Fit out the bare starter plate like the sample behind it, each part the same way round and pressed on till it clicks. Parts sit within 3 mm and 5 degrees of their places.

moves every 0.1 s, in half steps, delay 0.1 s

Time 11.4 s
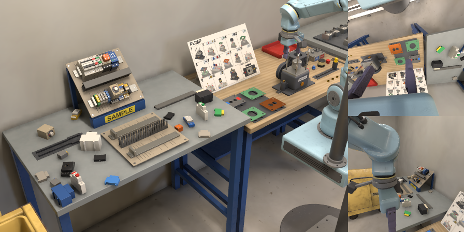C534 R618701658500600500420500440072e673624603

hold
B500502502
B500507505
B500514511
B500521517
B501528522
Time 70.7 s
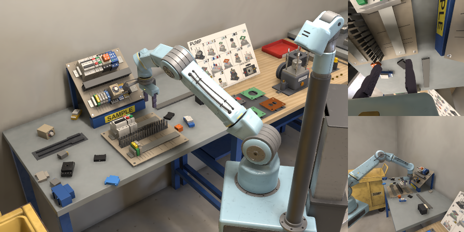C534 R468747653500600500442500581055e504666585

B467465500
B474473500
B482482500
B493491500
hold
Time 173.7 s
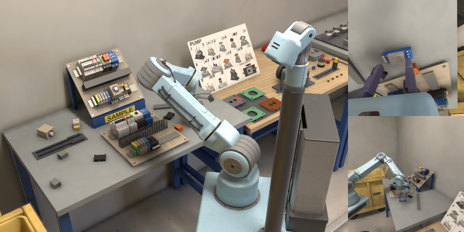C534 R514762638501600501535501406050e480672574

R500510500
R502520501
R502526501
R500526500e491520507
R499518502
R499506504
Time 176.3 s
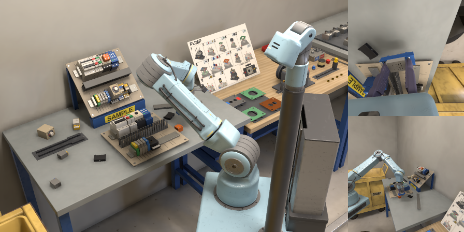C534 R509753635501600502573500432035e480665567

R487488489500462500500
R487490489500462500500
R485494488500462500500
R485496490500464500500
R486498491500464500500
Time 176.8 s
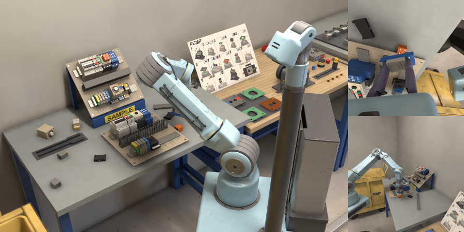C534 R505750632501600502593500462035e480662562

R487500489500462500500
R485500488500462500500
R486498491500462500500
R486498491500462500500
R487500489500462500500
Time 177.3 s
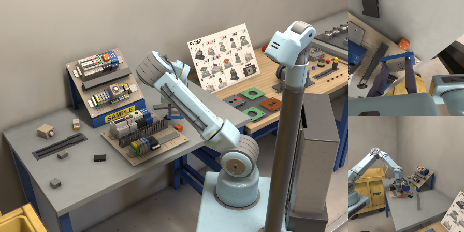C534 R501750629500600502600500501035e481659558

R485500488500464500500
R487498489500464500500
R486498491501462498500
R486500491500462500500
R485500488498462499500
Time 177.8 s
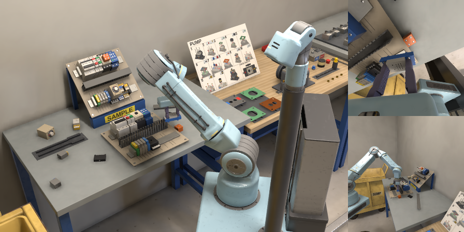C534 R498750626501600502595499532035e482657556

R487500489498464499500
R485498490500464500500e499496487
R485498490500462500500
R487500489500462500500
R487500489500464500500
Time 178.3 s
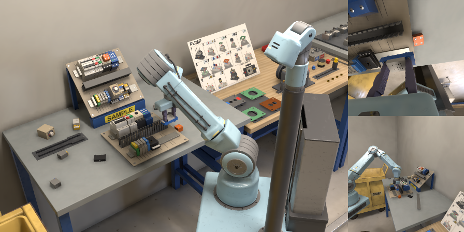C534 R494750623501600501577499564035e482656553

R485500488500464500500
R485498488500462500500
R486498491500462500500
R487500489500462500500
R487500489500464500500
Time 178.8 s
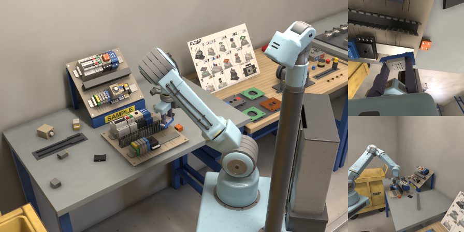C534 R490750620501600501549499587035e484653551

R487500489500464500500
R487502489500462500500
R487504489500462500500
R485506490500462500500
R485508490500464500500
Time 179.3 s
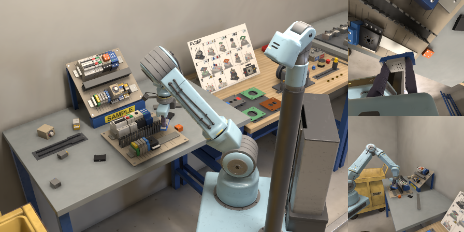C534 R487750617500600502516498599035e486651549

R486508491500464500500
R487510489500462500500
R487512489498462499500
R487514489500464500500
R485516490500462500500
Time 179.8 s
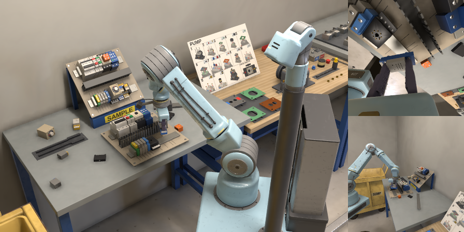C534 R483753614501600501480499598035e486651549

R485516488500462500500
R486516491500462500500
R487518489500466500500
R487526489500474500500
R486532491500484500500
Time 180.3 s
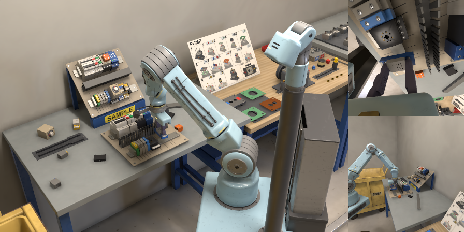C534 R479757611500600501448499585035e486651550

R491520495500492500500
R497508497
hold
R502500501
hold
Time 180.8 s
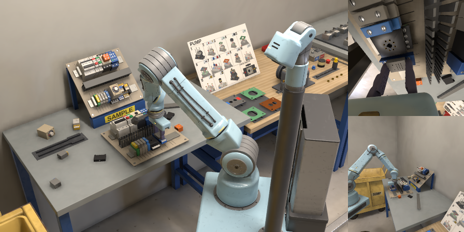C534 R477762609500600501441499581035e484653551

hold
R495502496
R492504493497500501500
R494508493
R499512497
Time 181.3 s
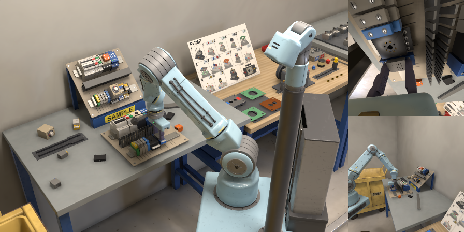C534 R476762609500600501441500581035e484653551

R500516500
R500520500
R500528500
R500538500e481524510
R500540500e481524510
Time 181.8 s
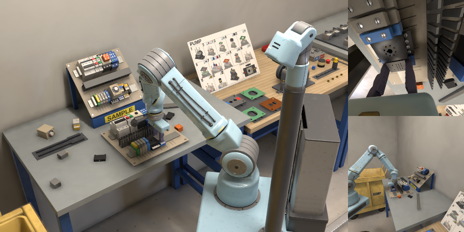C534 R476765608500600500441500581035e483654552

R500536500e489518511
R500518500e499506504
R502500501
R502496501
R502494501
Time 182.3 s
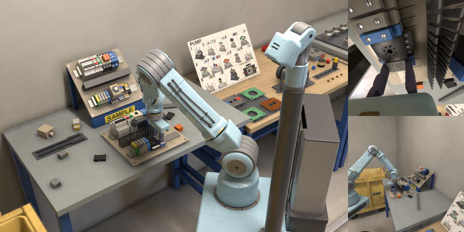C534 R476765608500600500441500581035e483655551

hold
hold
R502494501500500500511
hold
hold
hold
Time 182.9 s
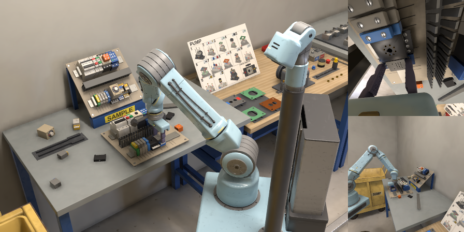C534 R476764608500600501441500581046e483654551

R497488501
R494466504500502500500
R481448510504510501500
R464444516510522502500
R452448520514532503500
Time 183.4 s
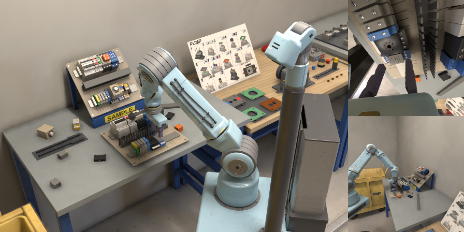C534 R473756610499600503446497584046e485652548

R447454521515534506500
R449464521514534508500
R449474521512534507500
R447480521514534508491
R447486521514534509500
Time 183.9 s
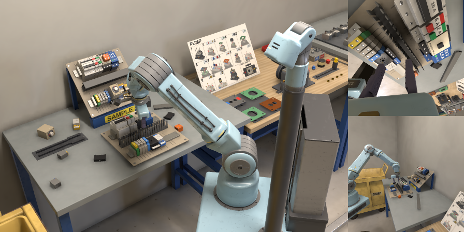C534 R459745615497599516476484596046e481653540

R447490521514534509500
R447496521513532511500
R448498519515532512500
R449496521515532512500
R447496521512532513500
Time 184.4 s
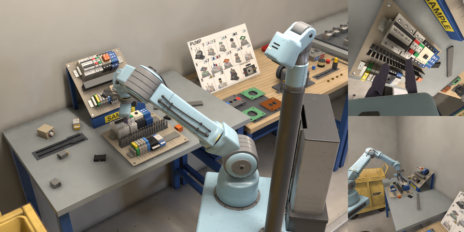C534 R445743621494595530508470595037e473660535

R447496521511532515500
R449496521513532516500
R448496519513530518500
R448496519513530518500
R447496521513530518500
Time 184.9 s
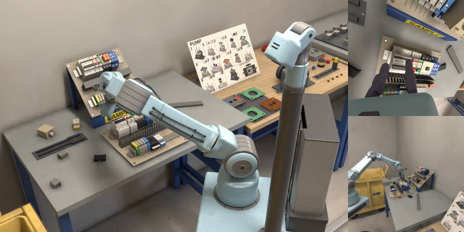C534 R430742626491590543541464584037e466670532

R447496521512530519500
R449494521512530519500
R450494520512528519500
R448496519511528521500
R450496520510528523500
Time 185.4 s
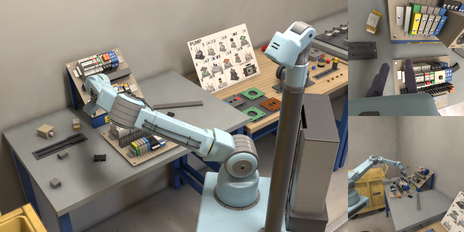C534 R416741631489583555568466565037e459682531

R449494521512526524500
R447496521512526524500
R447496521510526525500
R449502521510526525500
R450508520512524526500
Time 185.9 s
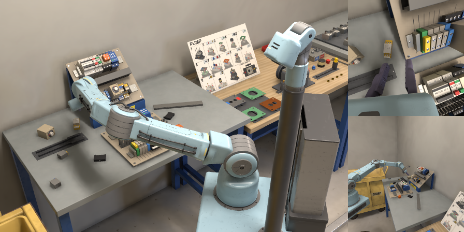C534 R401739636486574566589480542037e454695534

R451526518512522526500
R455546517510520525500
R465566514507514520500
R478576509504510512500
R486570503502506507500
